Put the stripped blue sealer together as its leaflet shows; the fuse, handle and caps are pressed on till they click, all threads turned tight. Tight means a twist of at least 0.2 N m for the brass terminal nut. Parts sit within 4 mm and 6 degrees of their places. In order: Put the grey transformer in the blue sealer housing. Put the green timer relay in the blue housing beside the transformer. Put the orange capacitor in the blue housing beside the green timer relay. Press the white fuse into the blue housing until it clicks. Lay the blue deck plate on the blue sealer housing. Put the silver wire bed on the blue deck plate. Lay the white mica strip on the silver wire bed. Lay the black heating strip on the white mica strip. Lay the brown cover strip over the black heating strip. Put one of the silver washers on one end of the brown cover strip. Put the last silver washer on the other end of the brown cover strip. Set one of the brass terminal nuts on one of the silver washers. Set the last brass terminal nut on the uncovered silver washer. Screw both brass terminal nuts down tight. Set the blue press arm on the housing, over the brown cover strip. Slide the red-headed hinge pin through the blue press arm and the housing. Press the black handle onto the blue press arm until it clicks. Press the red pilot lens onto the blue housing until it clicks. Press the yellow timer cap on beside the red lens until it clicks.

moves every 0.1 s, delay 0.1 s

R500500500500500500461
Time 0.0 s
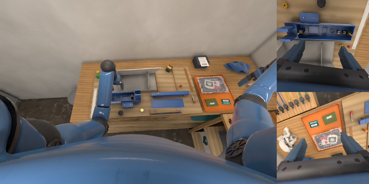C562 R673657345500600500400500509094e613611293 L460682355500600500400500509094e451648279

R493497505501498499500 L496499494502499500500
R482492513503494498500 L489499485505497500500
R469487521505490497500 L482499476507495500500
R459482529506487496500 L477499470509494499500
R453480533506485495500 L478499471509494499500
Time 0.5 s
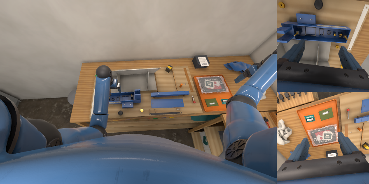C562 R663653352503600506400504498073e608615294 L454682347500600508400500503094e449650270

R451479535507484494500 L483499478507495500500
R451481537507484494500 L490499487504497500500
R451482537505484494500
R451484537503485494500
R450486537502485495500
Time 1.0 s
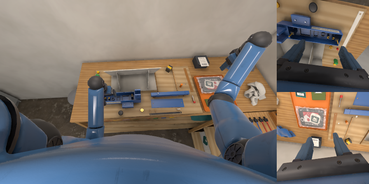C562 R636642372512597519406517469055e593622300 L449681340500598518400501497094e448651254

R449488536501484495500
R448490535500484495500
R447493535498484496500
R448495535496484497500
R448497535494484498500
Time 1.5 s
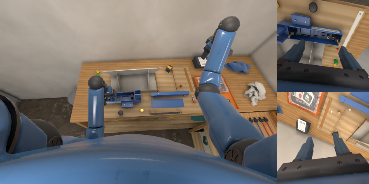C562 R607637392514597522422524442055e579618311 L449681340500599517400500497094e448651255

R448499535494484499500
R448500534494484499500 L500500500
R450500532494484499500
R458499527495487500500
R470498519497491500500
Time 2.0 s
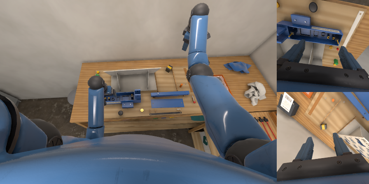C562 R579637411511598513444517419055e566601324 L449681339500599517400500497094e448651254

R483499511499495500500
R495500504500498500500
hold
hold
hold
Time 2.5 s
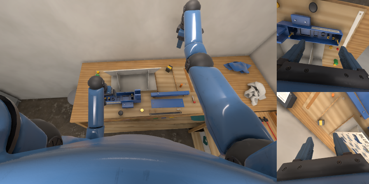C562 R573637415511599512449516415055e561591329 L448681339500599517400500497094e448651254

hold
B501500501
B505498506
B512494514
B519490522
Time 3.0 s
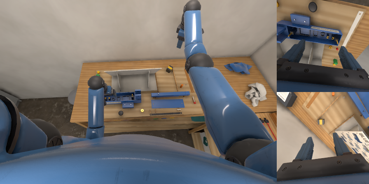C562 R573637415511599512449516415055e562591329 L449681340500598517400501497094e449652255

B524487527
B526486529
B526487529
B522489526
B516492519
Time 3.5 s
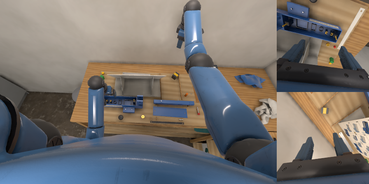C562 R573638415510599512449515415055e561591326 L448682339500599517400500497094e447651253

B508496510
hold
hold
hold
hold
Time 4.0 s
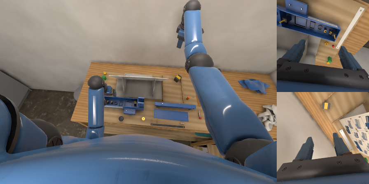C562 R573637415511599512449516415055e562591330 L449681340500599517400500497094e449651255

hold
hold
hold
R499499499
hold
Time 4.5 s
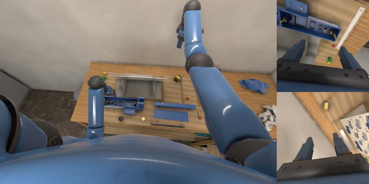C562 R573637415511599512449516415055e561591328 L448682339500599517400500497094e448651254

hold
R500499498
R500499498
hold
hold
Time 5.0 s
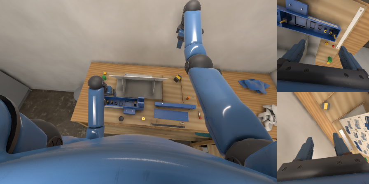C562 R573637415511599512449516415055e561592329 L449681339500599517400500497094e448651254

hold
hold
hold
hold
R508501497503503505514 L507489503503502499500
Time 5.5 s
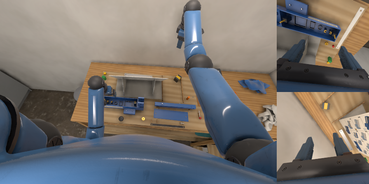C562 R573637415511599512449516415055e561592329 L449681339500599517400500497094e448651255

R517504494506506511500 L516478506506505499500
R526512491508509516500 L526468509509507498500
R529520490508510519500 L534463512512509498500
R528532490507509518500 L539468514515511498500
R523541492506507516500 L540477515516512498500
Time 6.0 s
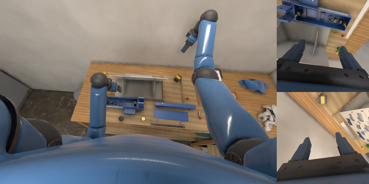C562 R584644411488596524434511425069e572604322 L461667344506594533401503510094e449651256

R518546494505506513500 L532487513513510498500
R515544495504506511500 L523494509510507499500
R511535496503505508500 L512499505506503499500
R508524497502503506500 L503500502502501499500
R504511498
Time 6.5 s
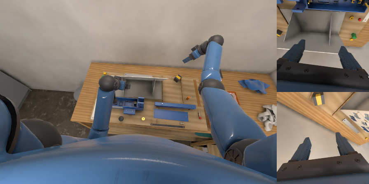C562 R593666408471590533426501433069e581613313 L474662349513587548403501523094e449651254

hold
hold
hold
R500500500
R500503500 L500502499
R500507500e500508500 L500507499e500508500
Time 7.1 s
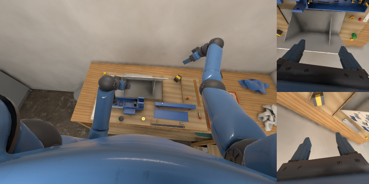C562 R594668407470589534425500434069e583613313 L474662349513587548403502524094e449651254

R500512500e500516500 L500513500e500515501
R500518500e500520500 L500518500e500520501
R500522500e500521500 L500521500e500520499
R500526500e500521500 L500526500e499521497
R500524500e500521500 L500525500e499521497
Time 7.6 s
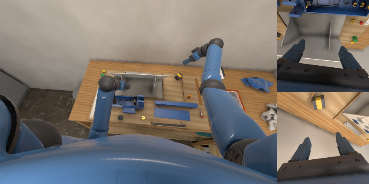C562 R594669407470589534425500434069e582612313 L474663349513587548403502524094e449650254

R500521500e500521500 L500521499e500521499
R500519500e500521500 L500519500e500521500
R500520500e500521500 L500520500e500520500
R500520500e500521500 L500521500e500520500
R500521500e500521500 L500521500e500520500
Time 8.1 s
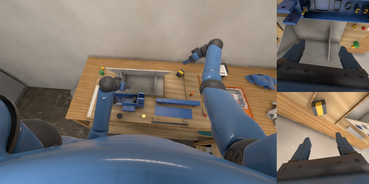C562 R594669408470589534425500434069e582612313 L474664349513587548403502524094e448650253

R500519500e500521500 L500519500e500520500
R500519500e500521500 L500519500e500520500
R500520499e500521500 L500520500e500520500
R500520499e500521500 L500520499e500520500
R500520500e500521500 L500520499e500520499
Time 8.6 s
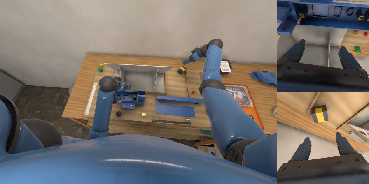C562 R594669407470589534425500434069e582612313 L474664349513587548403502524094e448650253

R500519500e500521500 L500519500e500520500
R500520500e500520500 L500520500e500520500
R500520500e500520500 L500520500e500520500
R500519500e500521500 L500520500e500520500
R500517500e500521500 L500517500e500520501
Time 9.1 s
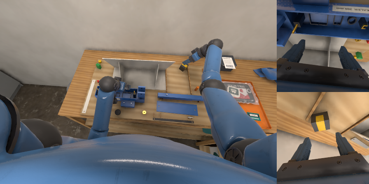C562 R594669407470589534425500434069e583612313 L474664349513587548403502524094e448650253

R500513500e500521499 L500513500e501520504
R500508500e500514500 L500507500e501513503
hold
L500500499
hold
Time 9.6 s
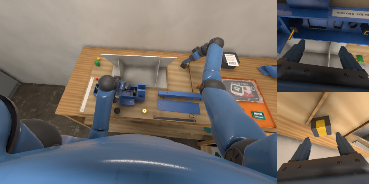C562 R594667407470589534425500434069e582613313 L474661349513587548403502524094e449652254

hold
hold
hold
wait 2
R500511500
R500521500
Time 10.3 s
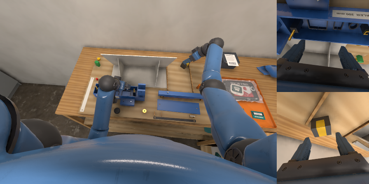C562 R594668408470589534425500434069e583613313 L474662349513587548403502524094e449651254

R500523500
R501519500
R501511500
R500503500
hold
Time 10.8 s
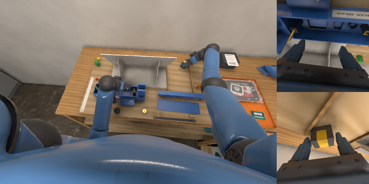C562 R594678408470589534425500433069e583610314 L474662349513587548403502524094e449651254

R500499500500500500460
R500500500500500500460
R500500500500500500460
hold
R500499500500500500460
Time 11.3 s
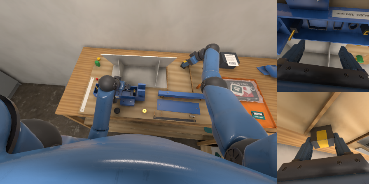C562 R594678408470589534425500433055e583610315 L474662349513587548403502524094e449651254

R500499500500500500490
R500499500501500500490
R500499500500500500490
R500499500500500500500
hold
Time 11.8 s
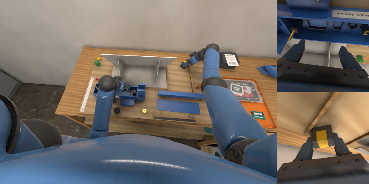C562 R594678408470589533425500433055e583610315 L474662349513587548403502524094e449651254

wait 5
R500498500
hold
hold
R500484500 L495489502502498500500
R500471500 L489478506505497500500
R500466500 L483466508508495500500
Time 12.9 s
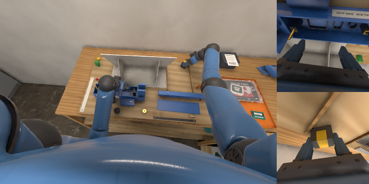C562 R594676407470589533425500433055e583611314 L473660349513586549403501522094e449651254

R500469499 L478458510510493499500
R500480499 L474457513512492499500
L471462516514492499500
L468471517516491498500
L467480517517491498500
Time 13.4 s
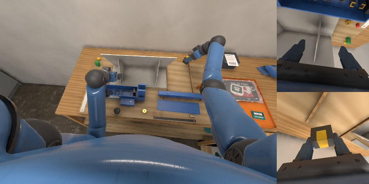C562 R594664407470589534425500433055e583613313 L461639356507574567401500510094e449651260

L472488513514493498500
L480494509510495498500
L489498504506497499500
R500497500
hold
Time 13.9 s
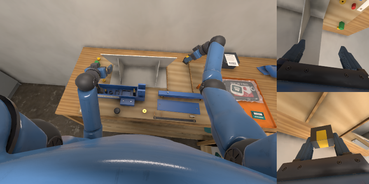C562 R594664407470589534425500433055e583612313 L449633363501558582400502499094e448651254

hold
B500501500
B500509500
B500523500
B500537500
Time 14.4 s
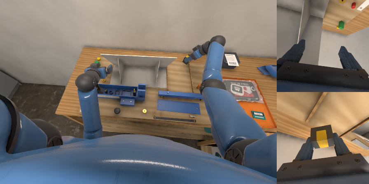C562 R593665408469589534425500433055e581612313 L448633363500557582400502499094e447651254

L493501500 B500545500
B500545500
B500537500
B500522500
hold
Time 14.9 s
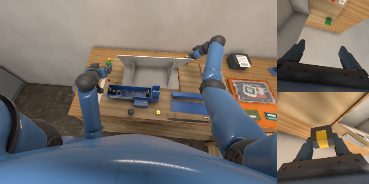C562 R595664408471589534425500433055e585612313 L450634363501557582400503499094e451651254

hold
hold
hold
hold
hold
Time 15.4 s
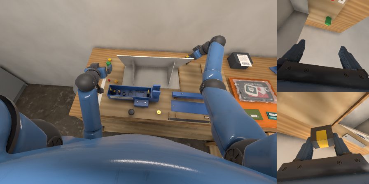C562 R593665408469589534425499433055e581612313 L448633363500557582400502499094e446651254

hold
hold
hold
hold
R499483500503501499500
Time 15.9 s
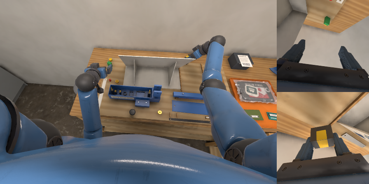C562 R594664408470589534425500433055e582612313 L448633363500557582400502499094e448651254

R499466501507501498500
R499451501510502498500
R500441501513502498500
R501435502514502497500
R501434502514503497500
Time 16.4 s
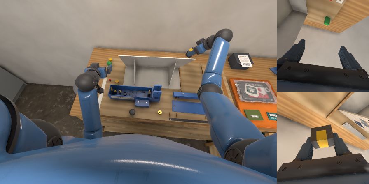C562 R594645408474584547424512436055e581618309 L449633363500557582400502499094e448651254

R496438500513504498500
R491443496513504499500
R485450491511504500500
R480458486509505502500
R474467481507506503500
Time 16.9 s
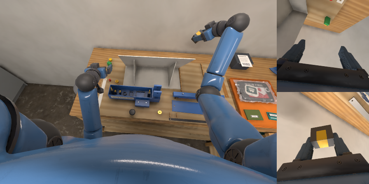C562 R590614407481572567420528447055e579620308 L448633363500557582400502499094e448651254

R468475476506507505500
R460483471504508506500
R454490467502508507500
R450495464501509509500
R449497463501509510500
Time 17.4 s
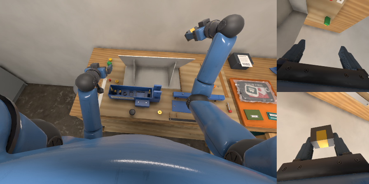C562 R571603393485564575411525461055e569628302 L448633363500557582400502499094e448651254

R448498462500508510500
R448499462499508510500
R448499462499508510500
R448499461499508511500
R448499461499507511500
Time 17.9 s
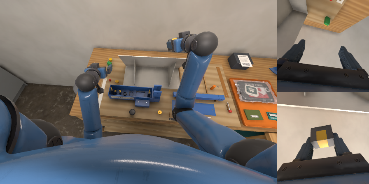C562 R543602373486562577403507477055e553637292 L449633363500557582400502499094e448651254

R449500462499507511500
R452504464498507510500
R456510467497507509500
R462517472495506507500
R468525476494505505500
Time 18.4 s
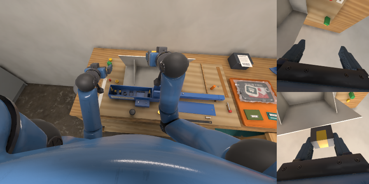C562 R517604353486562577401488491055e538642280 L449633363500557582400502499094e448651254

R476533480493505502500
R483540484492504500500
R490548489490503498500
R495556492489502496500
R499560495489502495500
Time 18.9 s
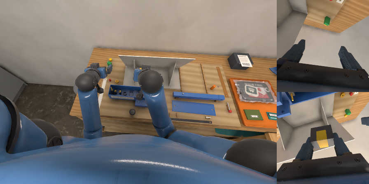C562 R505625344491573568401485503055e539647266 L449633363500557582400502499094e448651254

R501561496488502494500
R502559496488501494500
R502555496489501494500
R502542497492501496500
R501527497495501497500
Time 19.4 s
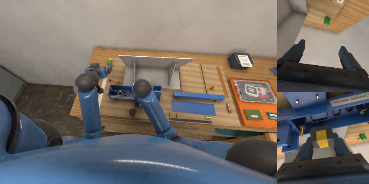C562 R505659342501587550400497508055e545650258 L449633363500557582400502499094e448651254

R500512498
R500502499499500500500
hold
R500497499
hold
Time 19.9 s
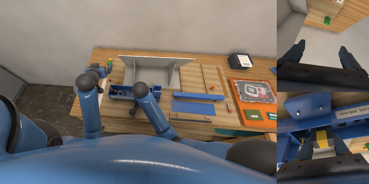C562 R505667341504589545400500509055e546650257 L449633363500557582400502499094e448651254

hold
R499497499
hold
R499498499
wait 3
R500506499
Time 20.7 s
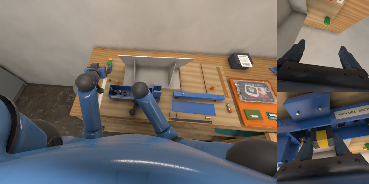C562 R505667341504589545400500509055e546650257 L449633363500557582400502499094e448651254

R499513499
R499513499
R500509499
R500508499
R500506499
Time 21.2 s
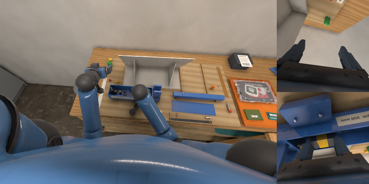C562 R505673341504589545400500509055e547650255 L449633363500557582400502499094e448651254

R500503499
hold
hold
R500501500500500500510
R500501500500500500506
hold
